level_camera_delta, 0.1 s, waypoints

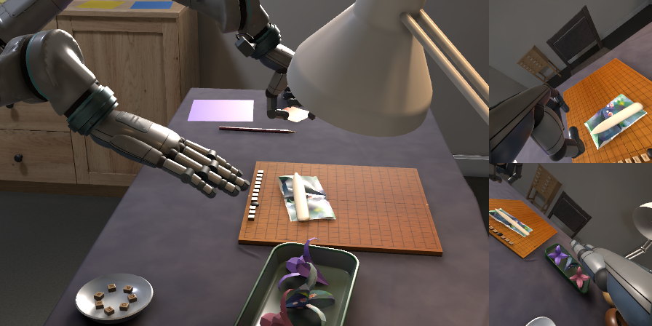R -100 378 710, 13 99 -1, 99 -13 -10, 27, tips 56 104 74, 27 140 92, 5 151 96, -18 142 92, -40 120 81. L 91 383 1013, 0 100 0, -100 0 -6, 14, tips 17 -25 104, 17 -71 106, 6 -36 87, -9 -31 78, -18 -32 70. Camera 1255, 0 42 91, 100 0 0

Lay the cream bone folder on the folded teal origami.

R500500500500499500499t500500500m500500500r500500500 L496488558500501500499t500501500i500500500m500500499r500500499l500500500
